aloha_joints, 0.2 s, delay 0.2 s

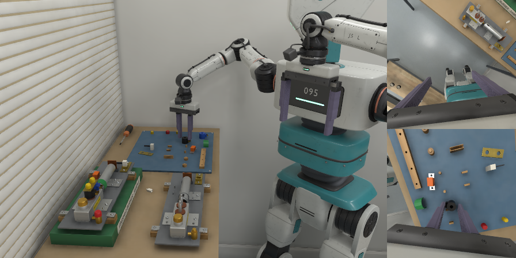R joints 68 123 -92 110 95 -66 -39, 168 -601 34, 0 0 -100, 41 -91 0, 40. L joints 127 29 -83 113 130 -98 89, 291 78 324, 0 0 -100, 0 -100 0, 128. Torso joints 398. Base. Camera 1098 562 664, -60 -71 -37, -76 65 0
[2.219, 0.501, -1.451, 1.974, 2.271, -1.716, 1.562, 1.00, 1.180, 2.154, -1.612, 1.916, 1.657, -1.153, -0.679, 0.31, 0.398, 0.000, 0.000, 0.000]

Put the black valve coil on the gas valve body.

[2.219, 0.501, -1.451, 1.974, 2.271, -1.716, 1.562, 1.00, 1.180, 2.152, -1.616, 1.914, 1.655, -1.149, -0.686, 0.00, 0.398, 0.000, 0.000, 0.000]
